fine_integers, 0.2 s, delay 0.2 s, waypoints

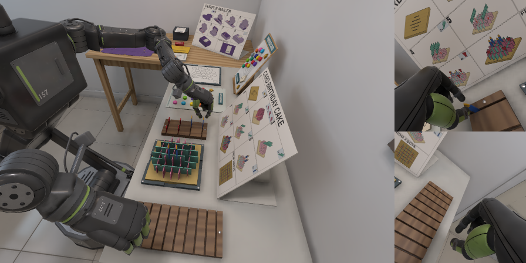R 526 -327 162, 0 0 -100, 99 11 0, 2, tips 15 34 125, 16 59 125, 6 44 74, -10 41 66, -21 39 59. L 579 176 75, 9 2 -100, -97 -22 -9, 2, tips 15 -34 124, 16 -60 126, 6 -43 74, -10 -40 66, -21 -39 60. Base. Camera 667 -439 591, -13 70 -70, 97 22 5
52631,-32716,16207,20896,23443,71,224,1484,3422,12462,1589,5926,12496,635,4365,7427,-970,4057,6595,-2144,3915,5950,57858,17570,7530,-24056,19120,-859,250,1476,-3388,12419,1553,-5968,12579,644,-4307,7425,-1019,-3993,6607,-2117,-3881,5951,0,0,0

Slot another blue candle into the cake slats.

52623,-32779,16257,20900,23447,75,271,1470,3428,12463,1563,5984,12544,631,4363,7384,-977,4063,6532,-2114,3931,5885,57847,17558,7172,-24130,19168,-749,0,1476,-3788,12419,1653,-5368,12579,642,-4309,7437,-1026,-3984,6609,-2079,-3886,5955,-22,17,-2
